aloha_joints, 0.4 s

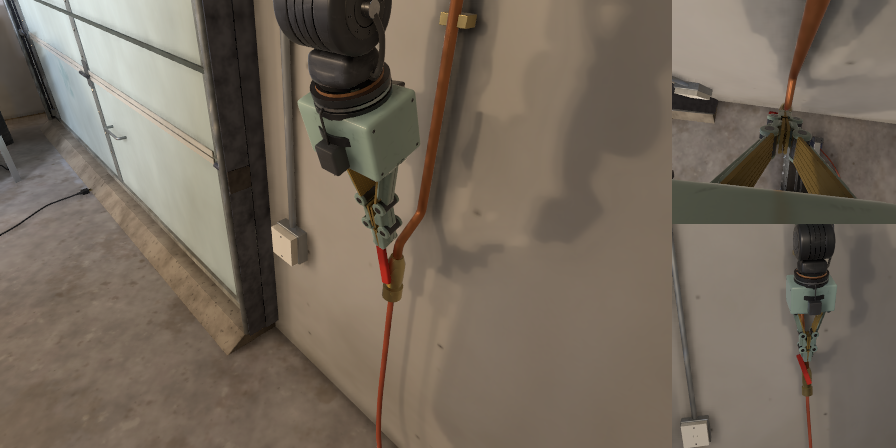R joints -21 56 127 19 -22 2, 689 206 717, 34 -1 -94, -1 -100 1, 0. Torso joints 153. Camera 280 -118 1081, 57 60 -56, 74 -68 2
[-0.364, 0.976, 2.217, 0.338, -0.391, 0.034, 0.00, 0.153]

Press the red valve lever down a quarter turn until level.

[-0.436, 1.035, 2.158, 0.388, -0.392, 0.052, 0.00, 0.152]
